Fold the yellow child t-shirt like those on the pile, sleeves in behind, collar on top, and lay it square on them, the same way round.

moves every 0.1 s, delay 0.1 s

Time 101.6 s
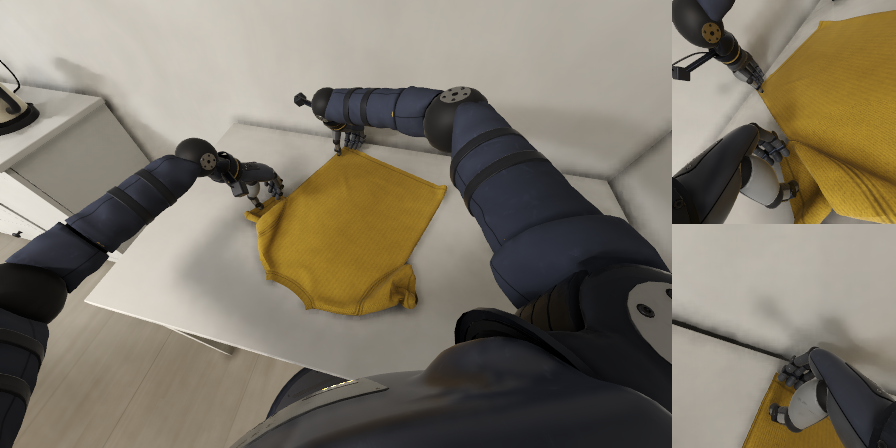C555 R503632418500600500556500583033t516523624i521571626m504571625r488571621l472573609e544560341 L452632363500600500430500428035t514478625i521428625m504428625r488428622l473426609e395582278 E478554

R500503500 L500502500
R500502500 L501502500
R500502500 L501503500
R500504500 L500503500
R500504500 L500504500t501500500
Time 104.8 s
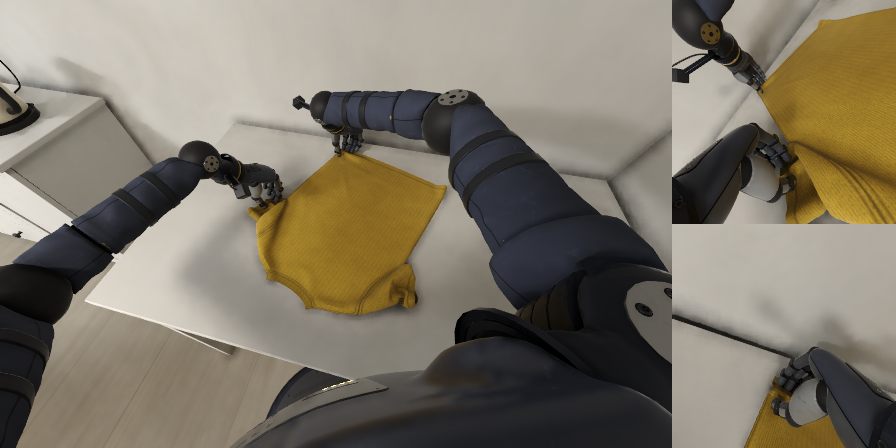C555 R502633417500600500556500583016t515531624i521562625m504563625r488561622l472562609e543561342 L452633364500600500430500428016t515469625i521437625m504439625r488438622l472437609e396583279 E478554

R498504497t500504500i500495500m500496500r500495500l500495500 L500504501t500494500i500505500m500505500r500505500l500506500
R498504497t500504500i500495500m500496500r500495500l500495500 L500503502t501494500i500506500m500505500r500506500l500506500
R498504498t500504500i500494500m500496500r500495500l500495500 Lt501494500i500506500m500505500r500506500l500506500
R498504497t500504500i500494500m500495500r500495500l501495500 L500504501t500494500i500506500m500505500r500506500l500506500
Rt500505500i500493499m500495500r500495500l501495500 L500504501t500493499i500507499m500506499r500506500l501506500
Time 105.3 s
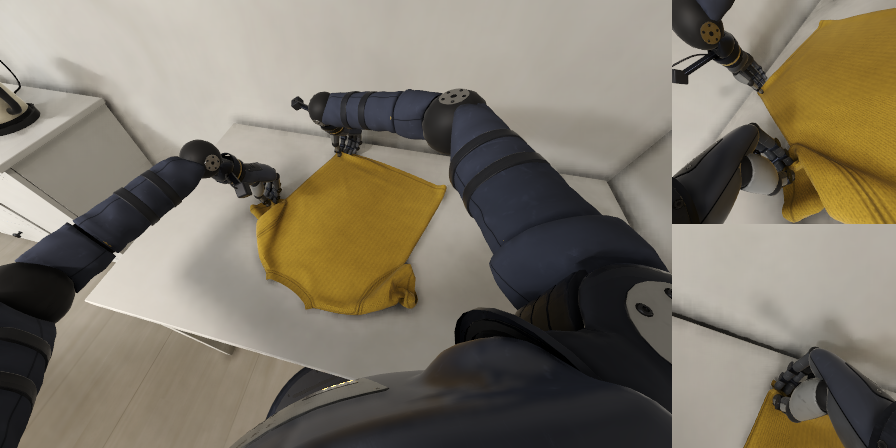C555 R501633416500600501557499582005t515536624i521555626m504557625r488553622l472554609e543561342 L453633364500600500430500428002t515463625i521445626m504446626r488447622l472447610e396583279 E478554

Rt500505500i500492498m500495500r500495500l500495500 Lt500491499i500507498m500506499
Rt500506500m500495500l500497500 Lt501488496m500503498r500503499
Rt500503499i500497499m500494499 Lt503472488i499515494m501507496
Rt500505499m500495499 Lt505459477i497523489m501512493
Rt502520493i498488496m501494497 Lt506455474i496525488m501513493
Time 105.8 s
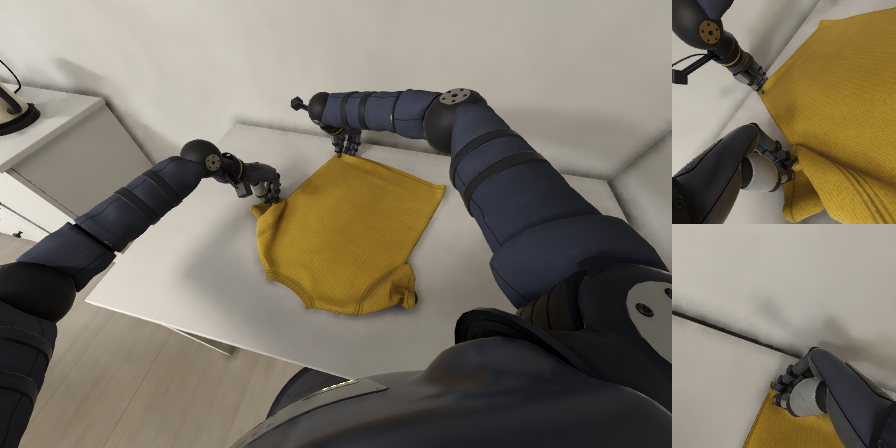C555 R501633416500600500556500583000t515537626i522553626m504552626r488547622l472549609e544561342 L453633364500600500430500428000t515461625i523448626m504448626r488453621l473451610e397583279 E478554

Rt504535484i497481492m501491495 L500504500
Rt506545474i497474487m501488492
Rt506546474
Rm503487493
Ri496474487
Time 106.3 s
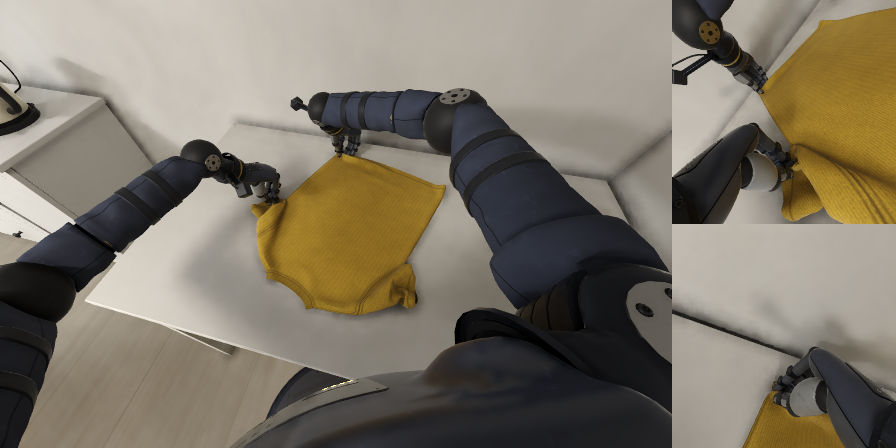C555 R501633416500600500556500583000t515539625i522553626m501552625r488547622l472549609e544561342 L453633364500600501430500428000t514459625i522448626m505448626r488453621l473452610e397583279 E478554

hold
hold
Rm501486493
L499503501499501500500
R500503500 L497500502499502499500
R500501500 L495496502498504499500
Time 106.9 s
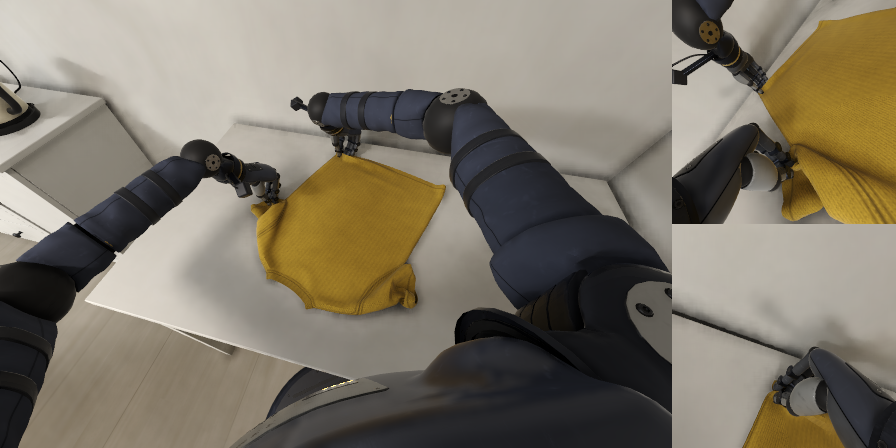C555 R501633416500600500556500583000t515539625i522553626m501551626r488547622l472549609e544561342 L453633364500600500430500429000t514459625i522448626m505448626r488453621l473452610e397583279 E478554

R501500500 L494492502497505499500
R501498500 L496488503498506498500i496525487
R502496500i496472486 L497488502498506498500
R502495500 L497487501497507498500
R502494500t506544475 L498486500498506498500
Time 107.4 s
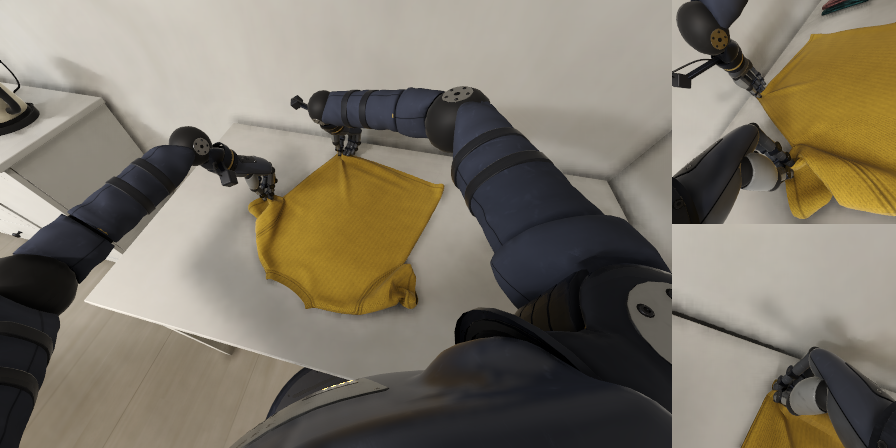C555 R501632415500600500556500583000t516540625i522553627m502548625r488547622l472549609e544560341 L451629365503600496424500435000t514459625i522448626m505448626r488453621l473452610e398581281 E478554

R502494499501500501500 L500485499499504499500
R503493498502500503500 L503484498501501501500
R505492498502500504500 L506483496503498502500
R506492497503500504500 L509483493504497503500
R507493496503500504500 L511483491504497504500
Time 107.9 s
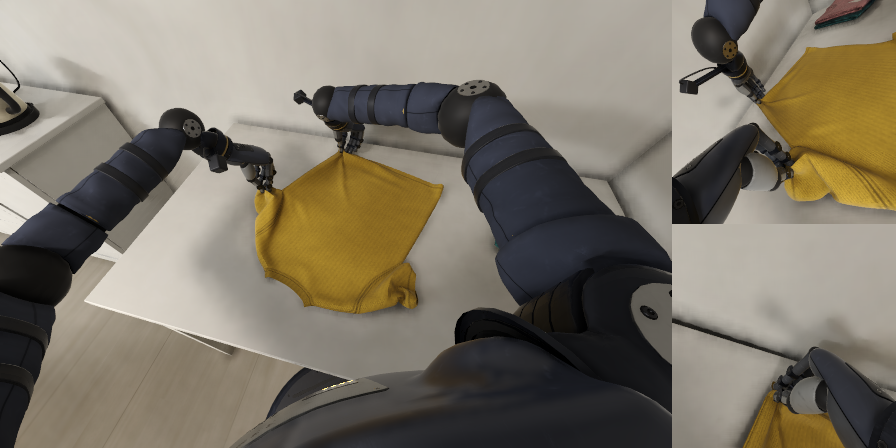C555 R503628414496600502556500583000t516541625i522554627m502548624r488547622l472549609e550558341 L452620364503600496420500440000t514459625i522448626m505448626r488453621l473452610e397578282 E478554

R507493495503500505500 L513484490505497504500e491489497
R508493495503500505500 L514485490505496504500
R508495495504500506500 L516487489504494504500
R509496494505500507500 L518489488504492505500
R510496493505500508500 L521490486505491506500
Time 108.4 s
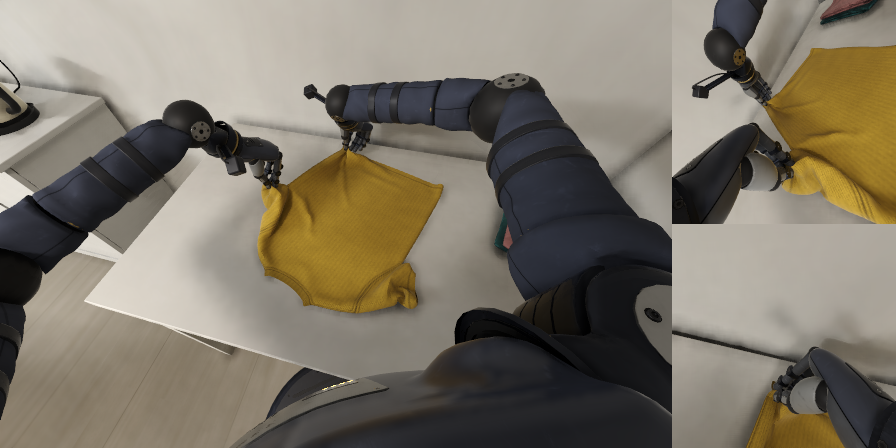C555 R506625412487599509557500582000t516541625i522554627m502548624r488547622l472549609e561556341 L459612359495600505426499433000t514459625i522448626m505448626r488453621l473452610e393573280 E478554

R510496493505500508500 L523491485505490506500
R510497493505500508500e523497494 L523492485505490506500
R510498493505500508500 L523495484505490506500m500514493
R510499494505500507500 L523498485505491506500
R510500494505500507500 L522500487505491506500
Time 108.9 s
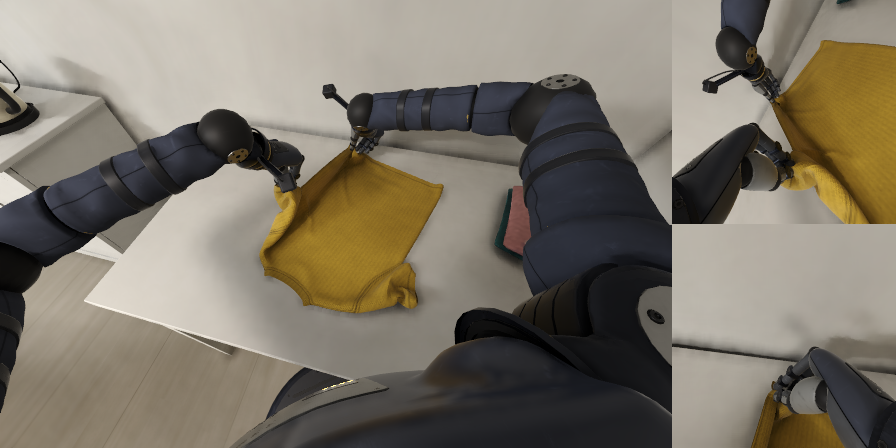C555 R511623409474595518557500582000t516541625i522554627m502548624r488547622l472549609e576555337 L469607352483598512438499422000t514459625i522448626m505448626r488453621l473452610e396569284 E478554

R509501494505500507500 L520503487504492507500
R508503494505500507500 L519506487503493507500
R507503495505500507500 L519509488503493506500
R507503496505500507500 L518511488504493506500e524500511
R506503495504500507500 L517511489504493506500
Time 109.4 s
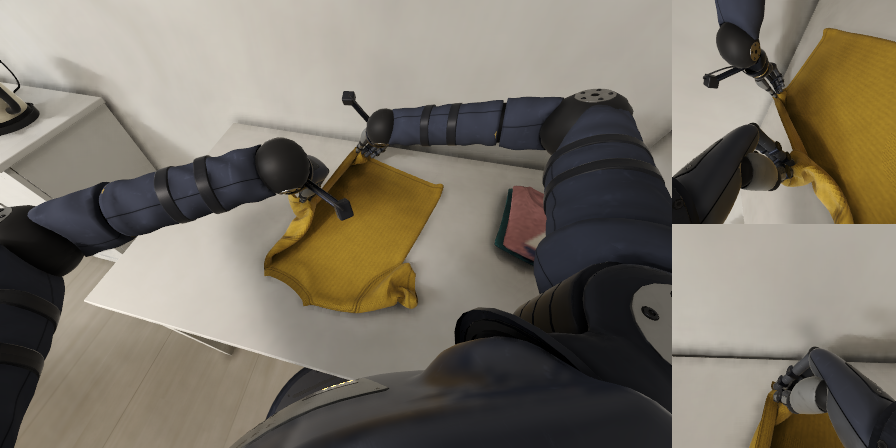C555 R515623406460587528557500582000t516541625i522554627m502548624r488547622l472549609e586557332 L481609344468593516452499412000t514458625i522448626m505447626r488453621l473452610e408569290 E478554

R506503495504500507500 L516511490503494506500
R506503496504500506500 L514512491502495505500
R505503497503500505500 L512512492502495505500
R504503497503500504500 L511512492501496504500
R504503497503500503500 L511513493501497503500
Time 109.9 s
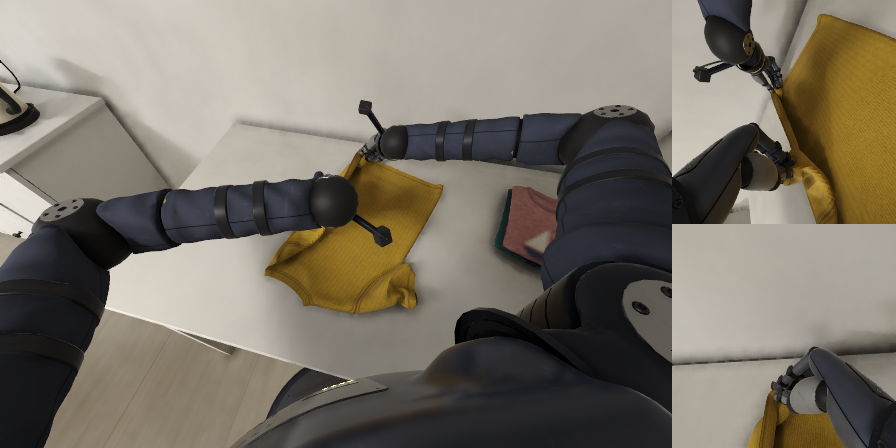C555 R518625404450580534557501582000t515541625i522554627m502548624r488547622l472549609e593560328 L489616339457589517463500407000t514458625i522448626m505447626r488453621l473452610e420571295 E478554

R504503497502500503500 L510513493501497502500e515515500
R503503497502500503500 L508513494501498502500e514520498
R503503498502500503500 L508513495501498503500e513517498
R503503498502500503500 L507512495501498503500e513516497
R502503498502500503500 L507512496501498502500e511516496
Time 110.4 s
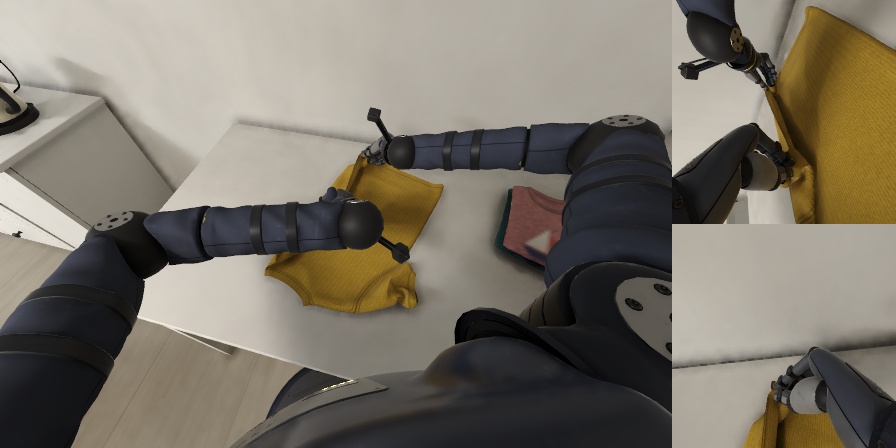C555 R520626403446575537557500582000t515541625i522554627m502548624r488547622l472549609e596562325 L494623336451586516468500405000t514458625i522448626m505447627r488453621l473452610e429578295 E478554

R502503498502500503500 L505512496500498502500e510515496
R502503499502500502500 L504511497500498502500e509514496
R501502499501500502500 L504509498501498501500e507512496
L502505498
R500500500
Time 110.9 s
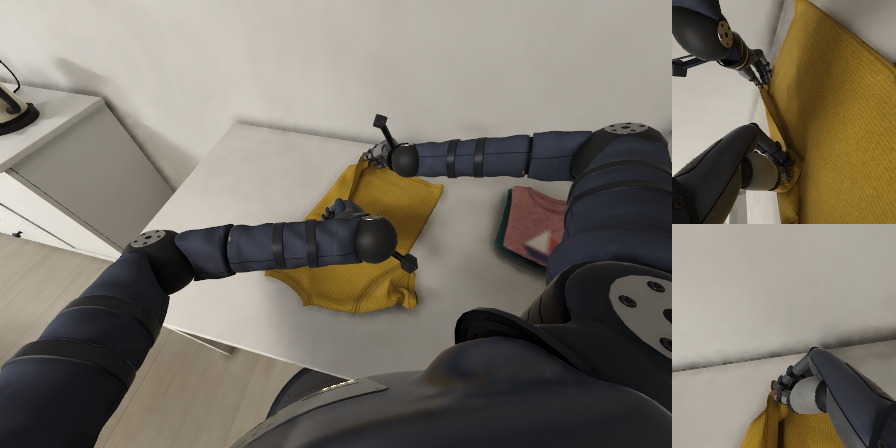C555 R521628402442571540557501582000t515541625i522554627m502548624r488547622l472549609e598564324 L497629334448584515471500404000t514458625i522448626m505447627r488453621l473452610e435586293 E478554

R500500500
L500500500
L500499500
R501500500501500500500 L498494502
L495490504500501500500
R501499500501500501500 L493488505
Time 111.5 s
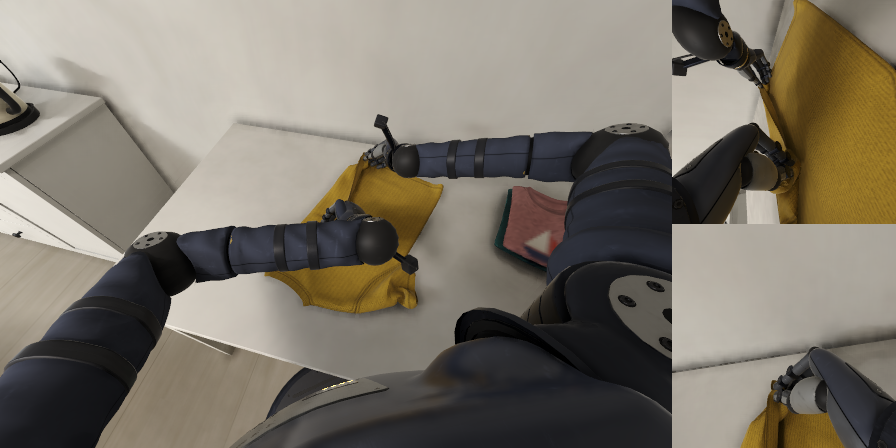C555 R521628402442571540557500582000t515541625i522554627m502548624r488547622l472549609e598564324 L497628334448584516471500404000t514458625i522448626m505447627r488453621l473452610e434586293 E478554

L492488505500501500500
R501499500501500501500 L492490505
R501499500501500501500 L492492504500501500500
R502499500501500501500 L491495503500501501500
R502499500501500502500 L491499502501501503500
